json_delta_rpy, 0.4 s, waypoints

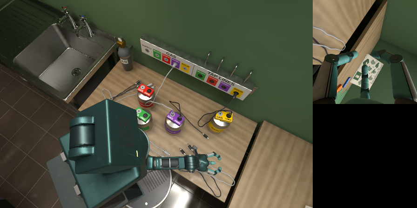R 433 -214 202, 76 -46 -45, 30 -37 88, 42, tips 0 -29 152, 25 14 152, -26 15 152. Base. Camera 105 -143 1293, 20 35 -91, 84 -54 -2

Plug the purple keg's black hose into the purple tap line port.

{"arm": {"position": {"x": 25.8, "y": 39.7, "z": -26.7}, "rotation": {"roll": -15.6, "pitch": 13.6, "yaw": 28.4}, "grip": 0.28, "thumb": {"thumb_x": 0.0, "thumb_y": -0.1, "thumb_z": 0.0}, "index": {"index_x": -0.1, "index_y": 0.4, "index_z": -0.1}, "middle": {"middle_x": 0.0, "middle_y": -0.7, "middle_z": -0.1}}, "base": {"forward": -0.1, "left": 0.0, "turn_left": 0.0}}
